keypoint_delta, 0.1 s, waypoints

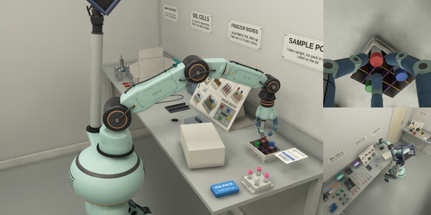R 460 738 1226, 3 100 -1, 47 -2 -88, 31, tips 0 -24 146, 20 12 147, -21 12 146. Base. Camera 813, -2 43 90, 100 4 0

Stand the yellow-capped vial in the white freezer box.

R486480498519500507528496502t500500500i500500500m500500500 B500500500
